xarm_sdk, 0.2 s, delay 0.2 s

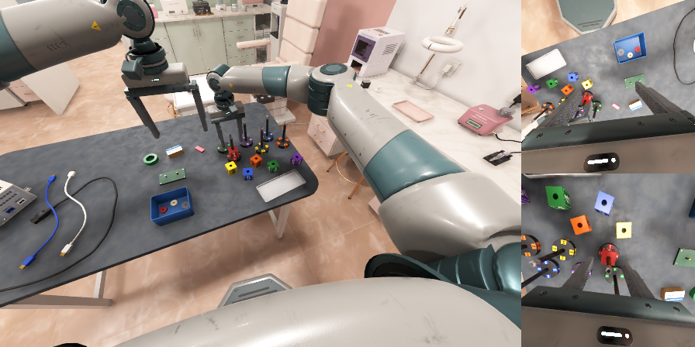R 723 -28 105, 0 0 -100, -10 99 0, 70. L 592 115 292, 0 0 -100, 0 100 0, 128. Camera 130 -17 619, 60 -14 -79, -23 -97 0
right.set_servo_cartesian([723.2, -27.9, 105.3, -180.0, -0.2, -174.1])
right.set_gripper_position(465)
left.set_servo_cartesian([591.9, 115.4, 292.1, 180.0, -0.1, -180.0])
left.set_gripper_position(850)

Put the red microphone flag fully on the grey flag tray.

right.set_servo_cartesian([723.0, -28.7, 41.1, -180.0, -0.1, -173.7])
left.set_servo_cartesian([591.8, 115.6, 292.1, 180.0, -0.1, -180.0])
